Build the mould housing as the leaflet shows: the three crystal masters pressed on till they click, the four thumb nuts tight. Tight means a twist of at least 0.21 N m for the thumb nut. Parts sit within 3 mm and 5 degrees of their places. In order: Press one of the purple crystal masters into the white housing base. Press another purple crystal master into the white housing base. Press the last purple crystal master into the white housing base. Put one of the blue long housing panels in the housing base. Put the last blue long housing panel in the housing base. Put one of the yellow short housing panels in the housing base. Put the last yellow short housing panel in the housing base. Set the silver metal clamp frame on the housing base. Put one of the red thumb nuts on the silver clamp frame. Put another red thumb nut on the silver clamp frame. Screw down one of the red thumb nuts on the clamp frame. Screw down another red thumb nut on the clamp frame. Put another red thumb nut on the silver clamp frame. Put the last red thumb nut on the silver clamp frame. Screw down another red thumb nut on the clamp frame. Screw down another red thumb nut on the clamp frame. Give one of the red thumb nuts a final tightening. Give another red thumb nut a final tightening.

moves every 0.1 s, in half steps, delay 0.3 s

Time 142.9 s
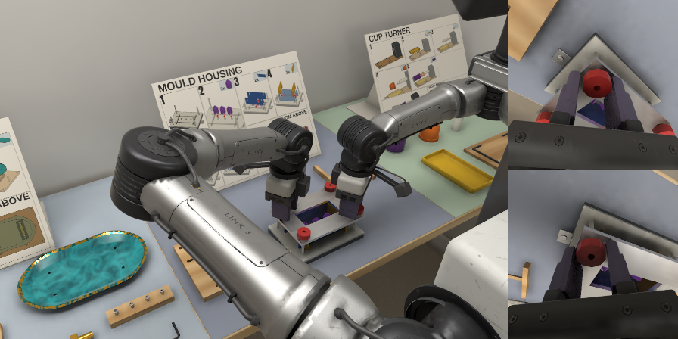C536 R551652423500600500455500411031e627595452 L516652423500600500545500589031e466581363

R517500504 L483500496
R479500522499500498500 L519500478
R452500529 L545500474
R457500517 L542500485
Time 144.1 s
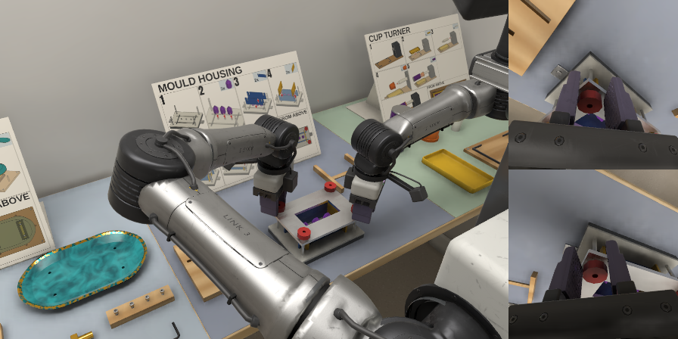C536 R558652421500600500455500410031e632595452 L509652425500600501545499589032e464581362

R483500496 L517500504
R521500478e508492500 L481500522
R546500471 L454500529
R541500483 L459500517
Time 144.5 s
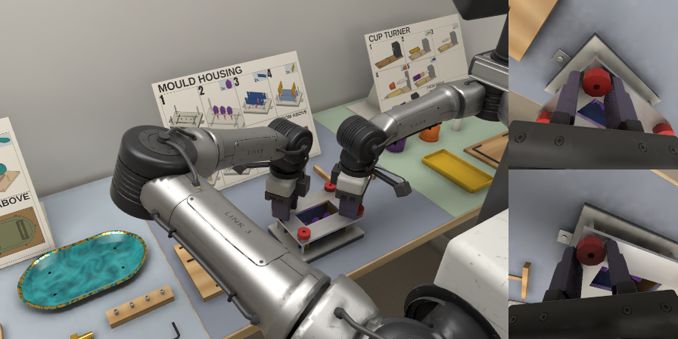C536 R551652423501600500455500411031e626595452 L516652423500600500545500589031e466580363

R517500504 L483500496
R481500522 L519500478
R454500529 L545500474
R457498517 L542500485
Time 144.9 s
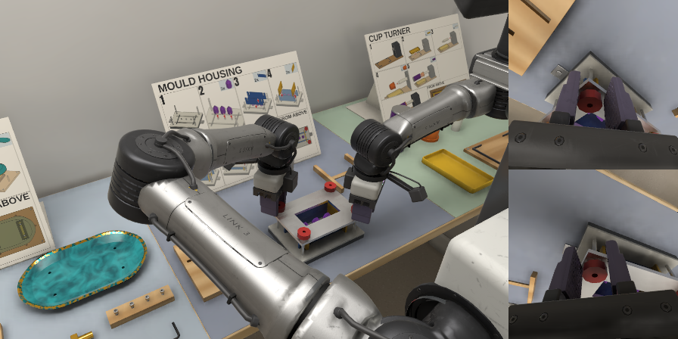C536 R558652421500600500455500411031e632594452 L509652426500600500546500589031e464581362

R483498498 L517500504
R521500478 L481500522
R548500471 L454500529
R541500483 L459500517
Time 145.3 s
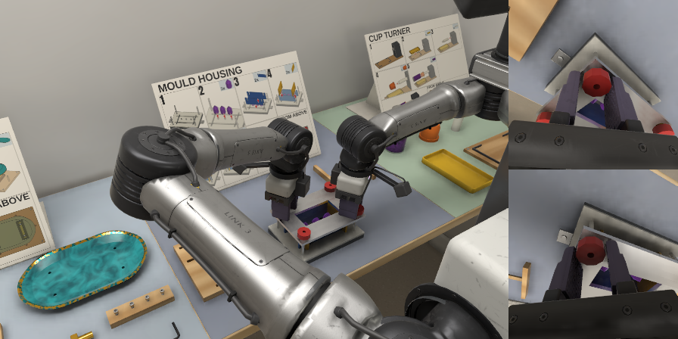C536 R551652423500600500455500411032e626595452 L515652423500600500546500589032e466581364

R516500504 L483500496
R479500522 L519500478e501488496
R454500529e467498498 L545500474
R459500517e467496498 L542500485
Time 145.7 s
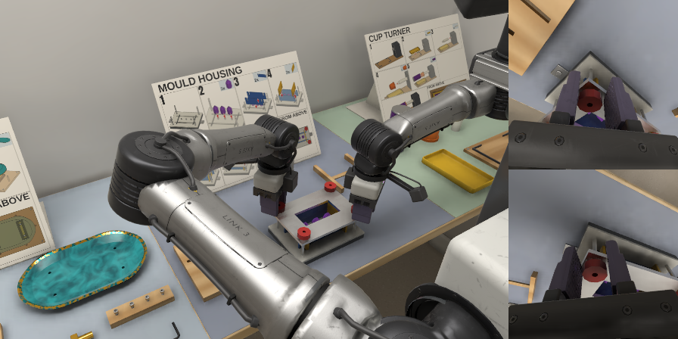C536 R558652421500600500455500411031e632595452 L509652426500600500546500589031e464582362

R483500496e481496499 L517500504
R521500478e513494501 L481500522
R549500473 L454500529
R543500483 L461498516
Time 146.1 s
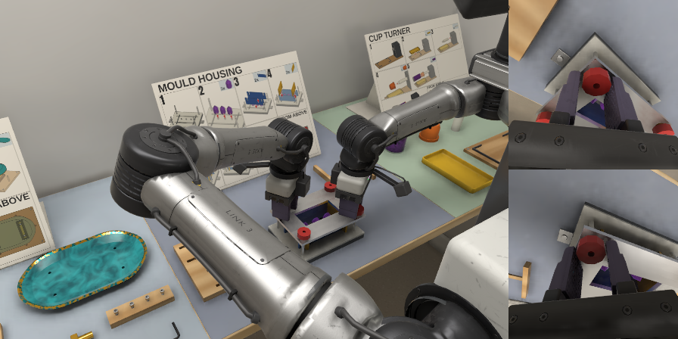C536 R551652423500600500455500411031e626595452 L516652423500600500545500589031e466580364

R517500504 L483498496
R477500523 L517500479
R452500529 L545500474
R459498517 L542500485
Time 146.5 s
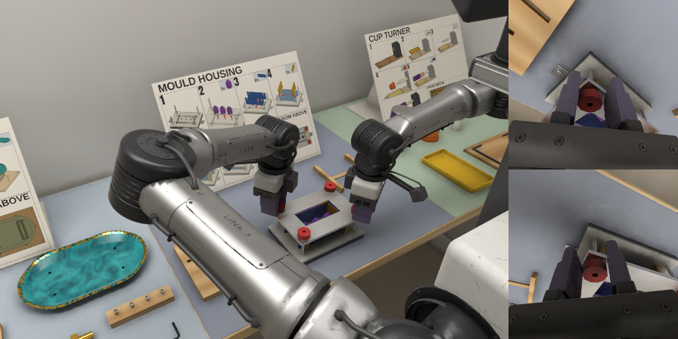C536 R558652420500600500455500411031e632594452 L509652426500600500546500589031e464581362

R484498496 L517500504
R519500478 L481500522
R547500473 L454500529
R543500483 L459500517
